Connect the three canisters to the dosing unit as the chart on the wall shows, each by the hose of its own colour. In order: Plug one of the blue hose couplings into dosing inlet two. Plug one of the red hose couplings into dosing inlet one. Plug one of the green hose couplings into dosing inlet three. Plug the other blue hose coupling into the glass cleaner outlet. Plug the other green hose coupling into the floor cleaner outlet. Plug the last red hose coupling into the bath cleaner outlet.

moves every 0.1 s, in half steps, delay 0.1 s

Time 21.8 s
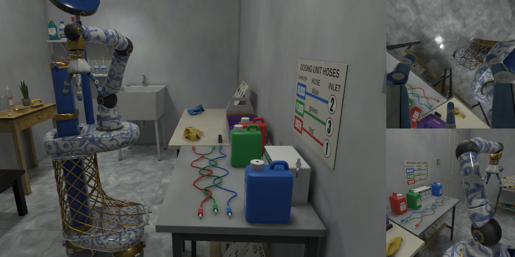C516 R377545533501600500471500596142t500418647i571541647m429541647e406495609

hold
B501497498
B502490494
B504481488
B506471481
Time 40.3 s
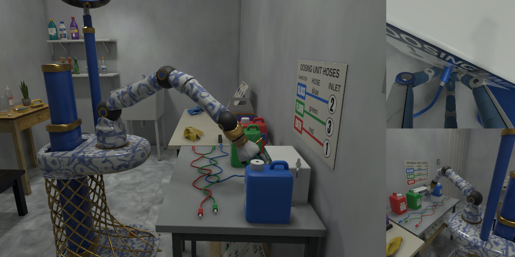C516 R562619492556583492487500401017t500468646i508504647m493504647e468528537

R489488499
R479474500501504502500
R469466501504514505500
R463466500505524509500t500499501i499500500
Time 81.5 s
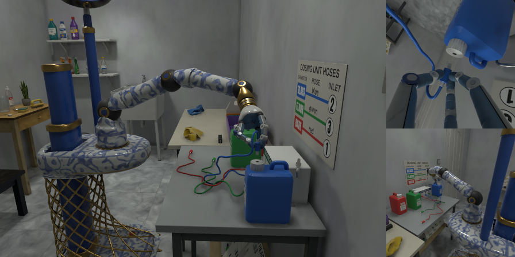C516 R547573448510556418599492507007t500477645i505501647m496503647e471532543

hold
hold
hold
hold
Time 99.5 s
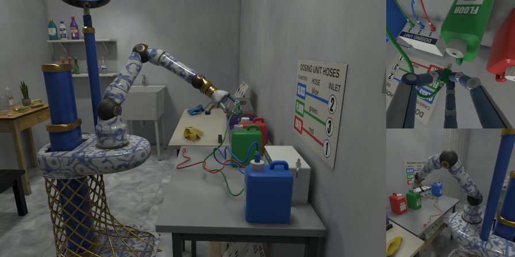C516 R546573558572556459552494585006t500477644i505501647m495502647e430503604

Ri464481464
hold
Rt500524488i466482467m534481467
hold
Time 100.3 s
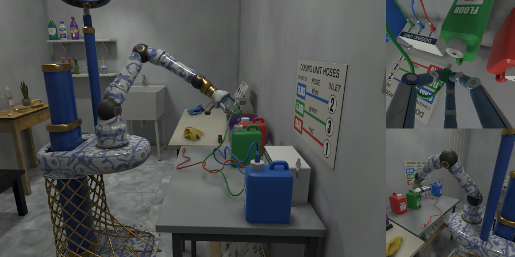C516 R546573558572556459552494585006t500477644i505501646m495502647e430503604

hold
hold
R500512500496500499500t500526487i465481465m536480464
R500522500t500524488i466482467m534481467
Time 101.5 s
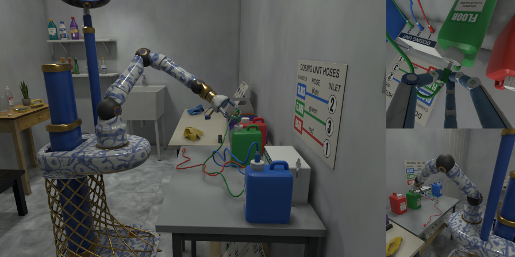C516 R546579558573554458552496585006t500477644i505501647m495502647e431508609

hold
hold
hold
R500500500
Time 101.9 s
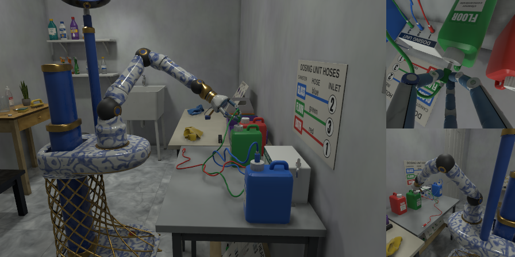C516 R546579558573554458552496585006t500477644i505501647m495502647e431508609

R500504500
R500508500
R500510500t500526487i465481465m536480464
R500512500
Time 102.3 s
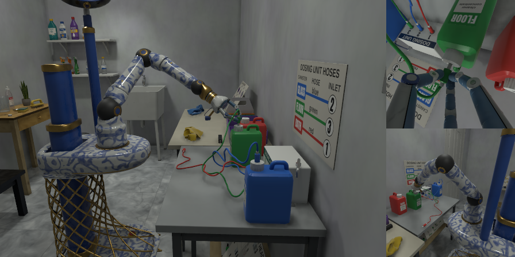C516 R546580558573554458552496585006t500477644i505501647m495502647e432509610

R500516500t500524488i466482467m534481466
R501522502t500527485i463480461m537479460
R502522501t500530482i461478455m540477454
R500524500t500533479i459477449m542476447
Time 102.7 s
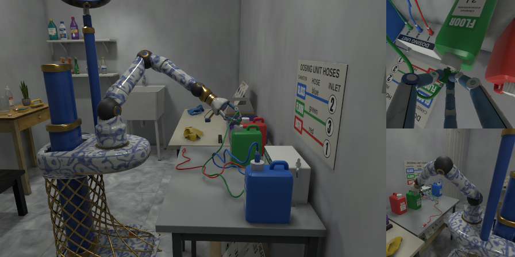C516 R546582558573553457552496585006t500477644i504501646m495502647e433511611

R502524499
hold
R502514501502500501500
R502510501i461477450
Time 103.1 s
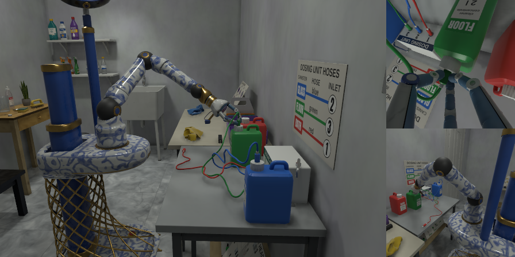C516 R546583558573553457552496585005t500478643i502502646m494502647e433513613

R502504499
R502498499
R502494501
R502494501
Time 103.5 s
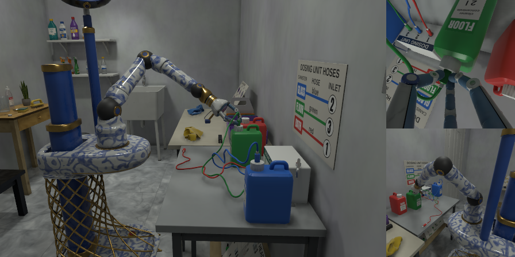C516 R546583558573554458552496585005t500478643i503502646m494502647e433512612

Ri460477449
hold
hold
Rt500498499i486492489m517491488
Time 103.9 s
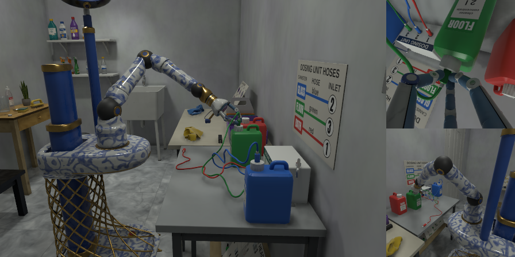C516 R546583558573554458553496585005t500478643i503502646m495502647e433511611

Rt500481499i504502500m499502499
Rt500478498
Rt500478498m499503500
Rt500497502
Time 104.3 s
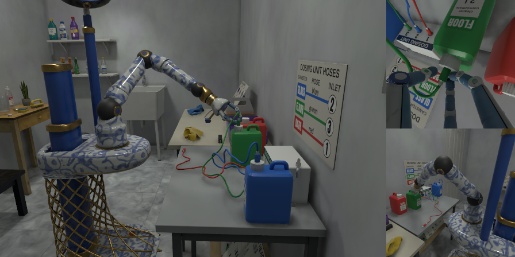C516 R546582558573554458552496585021t500460642i507502646m493504647e433511611

Rt500508504
Rt500512504i499501500
Rt500508502
hold
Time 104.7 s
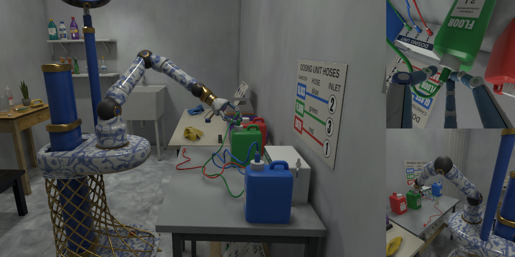C516 R546583558573554458552496585020t500464646i508504647m493504647e433511611

hold
hold
R488494508502500499500
R474490518506500500500
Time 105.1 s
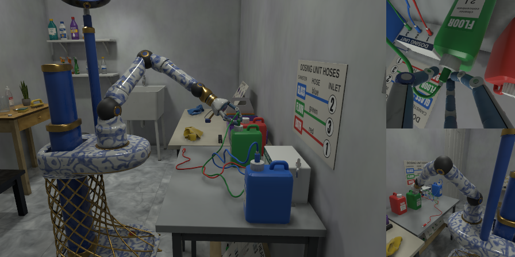C516 R545582558573554458552495585018t500466646i507504647m493504647e432510611

R465492524515502502500
R463498525526504503500
R460504528532504503500
R456510527537504504500
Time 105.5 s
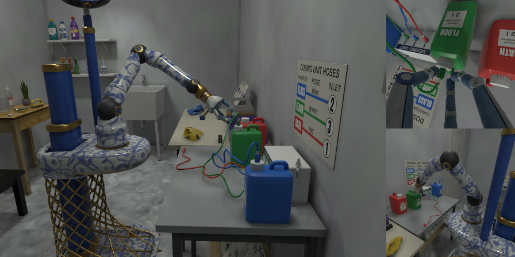C516 R537582565571561466554482582018t500466646i507504647m493504647e425502605

R456516527537506506500
R455522525538506508500
R455526523538506510500
R454526521538506510500
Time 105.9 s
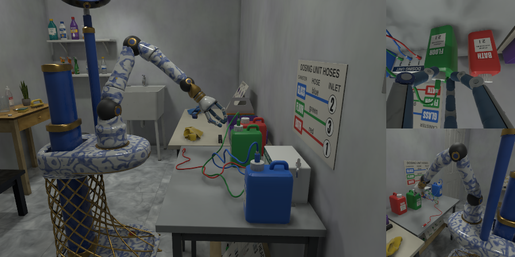C516 R528586570568570480558465573018t500466646i507504647m493504647e421494595

R456526521537508512500
R456526521535508513500
R454528519535508515500
R453528518535510515500
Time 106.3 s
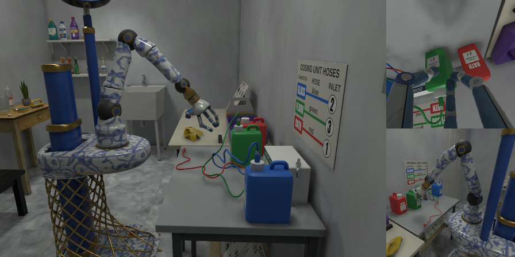C516 R519592575561579495566452558018t500466646i507504647m493504647e420488580

R455528517535510515500
R455528517534510515500
R454528515532510518500
R454530515533510520500
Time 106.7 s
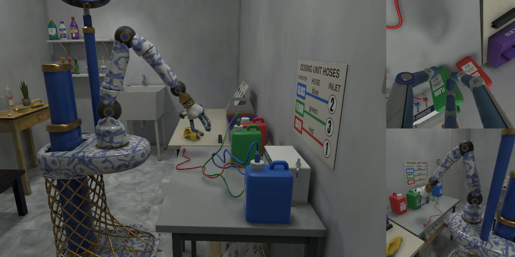C516 R509598579553584511575448540018t500466646i507504647m493504647e421486565

R456530515533510520500e514506434
R456530515533510522500e517510435
R454530515533510522500e520514432
R455532511531510522500e522518431
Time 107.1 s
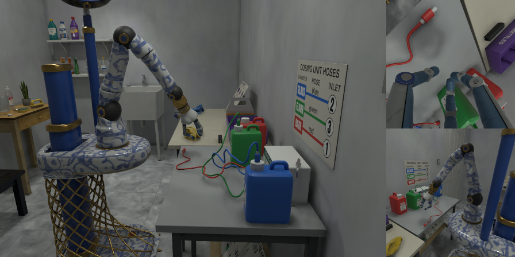C516 R498605583542587526585452522018t500466646i507504647m493504647e423487552

R455532511530510525500e523522433
R456534513528512525500e526526437
R456534513528512525500e527528442
R458536512526510526500e531530448
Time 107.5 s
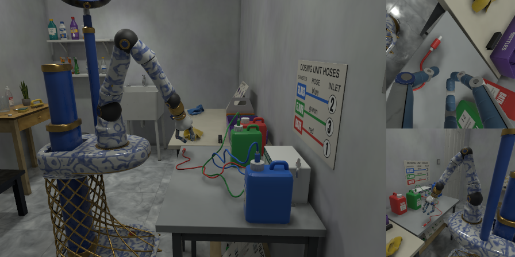C516 R488612586530586541594465505018t500466646i507504647m493504647e427491538

R463534510522510525500e533532455
R472532512519508524500
R482526511514506519500
R493520510510504512500
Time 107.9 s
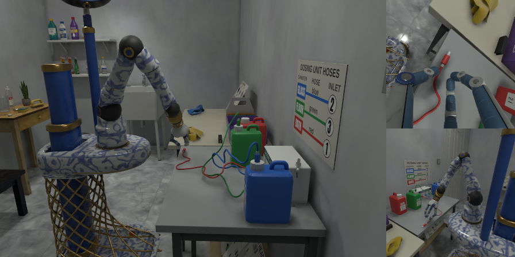C516 R481619589518583553598482494018t500466646i507504647m493504647e434498528

R498512507
R500504500501500502500
hold
hold
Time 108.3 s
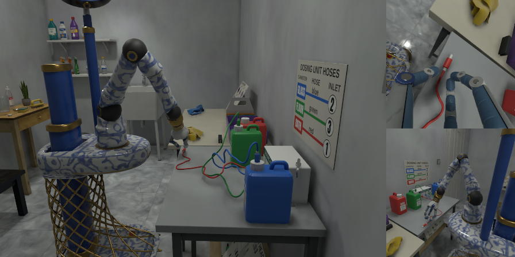C516 R480621590516582555599486493018t500466646i507504647m493504647e438501526

R503508510
R507516519502500499500
R509526524
R509532524
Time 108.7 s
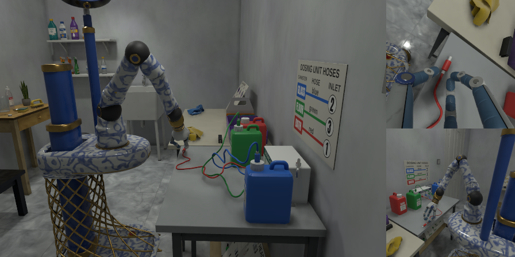C516 R481623593516581556599486492018t500466646i507504647m493504647e441503525

R507530523
R505526517
R503520512
R503514510
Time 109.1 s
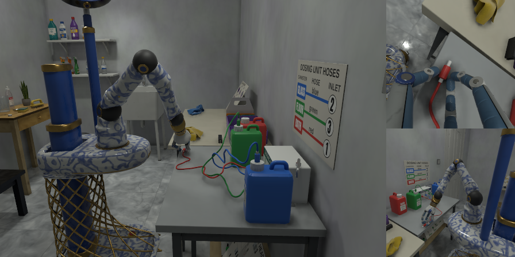C516 R483629597516581556599486493018t500466646i507504647m493504647e448511522

hold
Rt500498502
hold
Rt500496503
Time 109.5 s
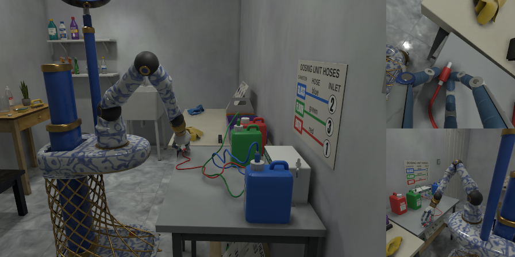C516 R483630598515581556599487493017t500468646i507504647m493504647e450513522

Rt500501501i497499500m503498500
Rt500504501i496498500m504498500
Rt500505500
Rt500505500
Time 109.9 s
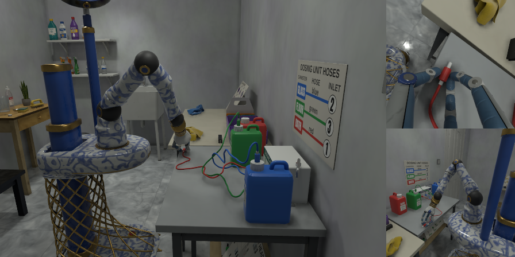C516 R482630598515581556599487493014t500470646i507503648m493503648e450513522

R504506501t500505500
Rt500506498i489495493m511494493
Rt500521491i471485477m529484476
Rt500533481i460478456m541477455
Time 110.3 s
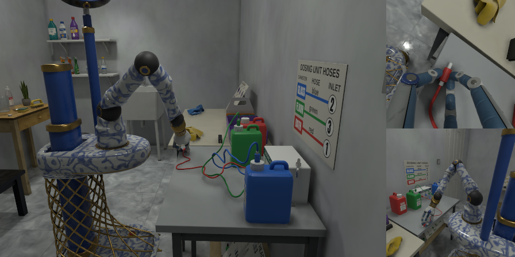C516 R482630598515581556599487493010t500474646i506502647m494503648e450513522

Rt500536477i458477449m543476447
hold
hold
Rt500534479
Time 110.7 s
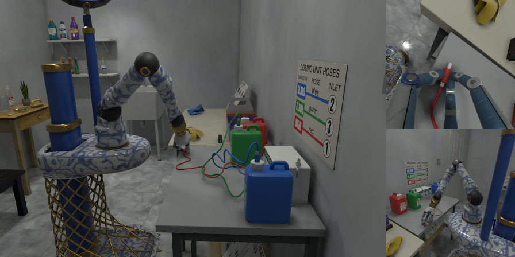C516 R483630598515581556599486492006t500477644i505501646m496502647e450514521

hold
R504492499
R504478499
R506468500496498493500t500531482i459478453m540477452
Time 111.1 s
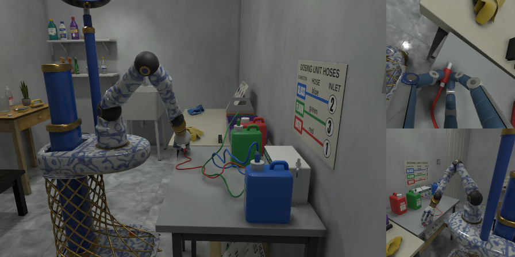C516 R483628598516581556599486492006t500477644i505501647m496502647e449511523

R511462501492496488500t500526486i463480462m536479461
R517456501487494483500t500523489i466482468m534480467
R524452504483490478500
R534450503480490474500i466482467
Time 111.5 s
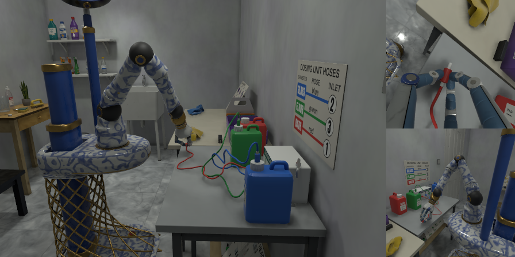C516 R486621598522583550597476497007t500477644i505501647m496502647e444504528

R542448502478488475500t500524488
R545450504474488476500
R547452505474490476500
R551454504474488476500t500526486i464481464m536480463
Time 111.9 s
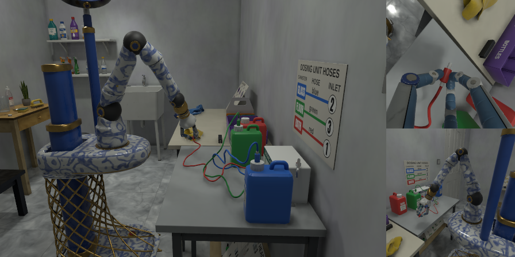C516 R497609598535586537590458513007t500476644i505501647m496502647e432491549

R552454502473488477500t500529483i461479458m539478457
R552456502471490477500t500526486i464481464m536480463
R552456502471490477500t500529484i461479458m539478457
R554458501471490479500t500532481i459478452m541476451
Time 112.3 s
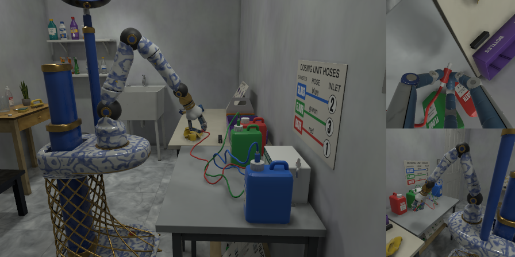C516 R507601599545586525581449528007t500477644i505501647m496502647e427488562

R554460501470490482500t500534479i458477449m542476447
R554462499468490482500
R556462499466490483500
R556462499466490483500
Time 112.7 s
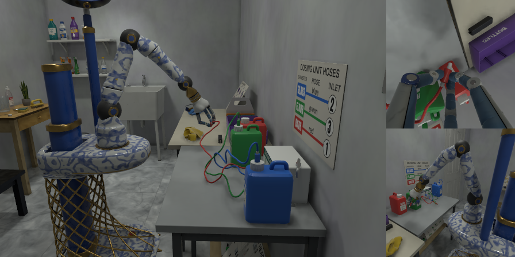C516 R519592598555583511571447546006t500477644i505501646m496502647e423488576

R556464499466490483500
R555464497465492485500
R558462498465492485500
R558464498463492488500
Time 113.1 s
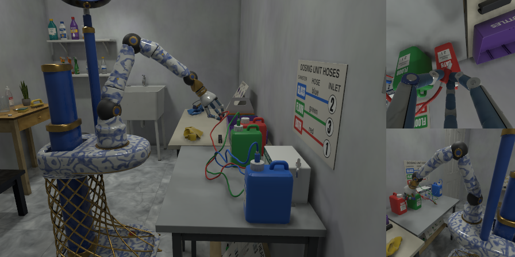C516 R531583598563577496561453564006t500477644i505501646m496503647e422492589

R557466496463492488500
R557466496464492490500
R557468496464494490500
R560472493462494492500e524550555
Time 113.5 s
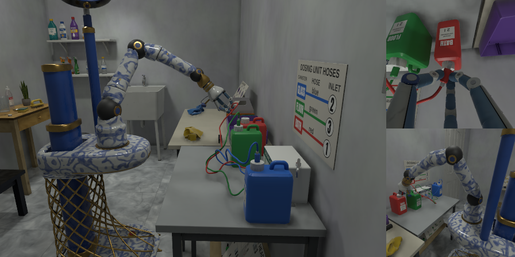C516 R544575597569569481554468578006t500477644i505501646m496503647e425498600

R560478493464494491500e529552550
R554488491467496493500e532550539
R547500489472498496500
R533508493480498495500
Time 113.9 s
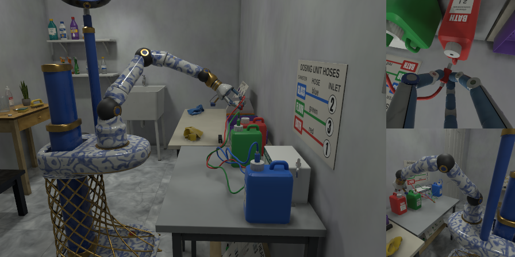C516 R556571595573560467550486586006t500477644i505501646m496503647e431508609

R521512494486498496500t500531482i460478453m541476452
R508508498491498498500t500531481i459478452m541476451
Rt500527486i463480461m537478460
hold
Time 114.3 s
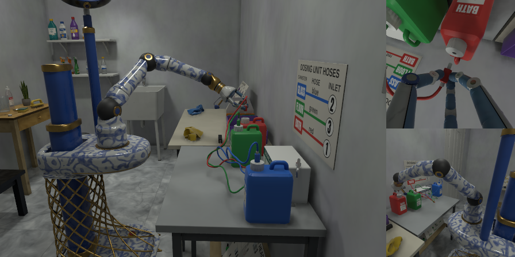C516 R560573593574556463549493587006t500477644i505501646m496503647e435514613

Rt500530483i461478456m540477454
Rt500529483i461479457m539477455
Rt500524488i466481466m535480465
Rt500525487i465481464m536479463
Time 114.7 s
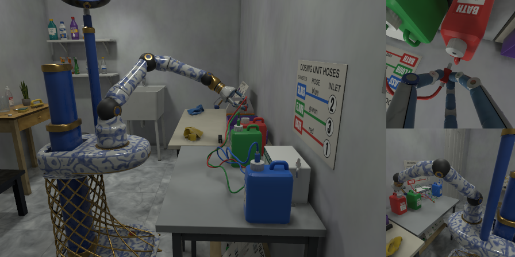C516 R560573593574556463548493587006t500477644i505501646m496502647e435514613

Rt500523488i466482467m534480466
Rt500525487i465481465m536479463
Rt500527486i464480462m537479461
Rt500524488i466482467m534480466
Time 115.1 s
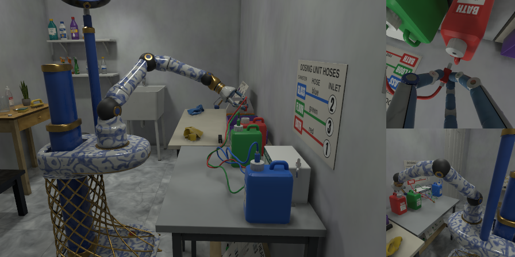C516 R560573593574556463548493587006t500477644i505501646m496502647e435514613

Ri465481466m535480465
Ri466482467m534480466
hold
hold
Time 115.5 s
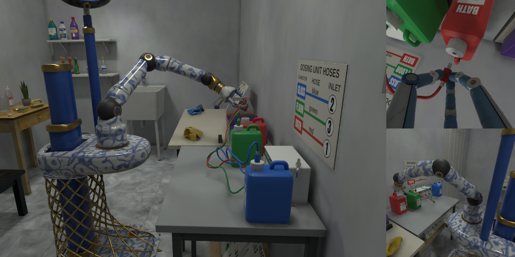C516 R560573593574556463548493587006t500477644i505501646m495502647e435514613

hold
hold
hold
hold
